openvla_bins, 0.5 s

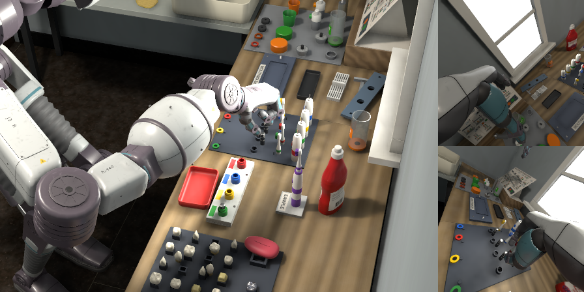R 109 -53 1811, 17 63 76, 77 -56 29, 9, tips 21 37 153, 23 79 155, 9 54 93. L 255 -501 1921, 2 73 68, -83 -37 41, 119, tips 21 13 152, 30 -130 154, 6 -130 154. Camera 1269, -2 -73 -68

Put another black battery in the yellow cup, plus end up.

128 130 130 128 128 128 19 128 128 128 128 128 128 128 128 128 128 128 128 128 128 128 255 128 128 128 128 128 128 128 128 128
